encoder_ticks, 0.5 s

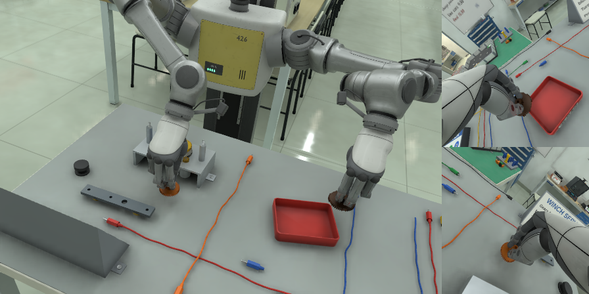R joints 121 32 -115 98 79 -54 102, 712 26 65, 0 0 -100, 100 -10 0, 2, tips 17 40 135, 26 58 136, 7 60 135, -10 45 64. L joints 67 83 -49 108 78 -71 38, 673 403 128, 0 0 -100, -100 10 0, 9, tips 16 -37 134, 26 -63 136, 7 -61 135, -11 -46 63. Torso joints 493. Camera 1286 244 648, -78 -15 -61, -27 96 11
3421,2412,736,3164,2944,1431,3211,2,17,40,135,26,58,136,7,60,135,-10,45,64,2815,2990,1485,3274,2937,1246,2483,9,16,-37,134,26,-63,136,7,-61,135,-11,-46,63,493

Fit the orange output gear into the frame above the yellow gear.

3519,2488,767,3295,3007,1384,3228,0,17,47,133,25,55,134,7,56,134,-10,44,64,2815,2990,1485,3274,2937,1246,2483,0,19,-44,132,25,-58,134,7,-58,134,-11,-46,63,493
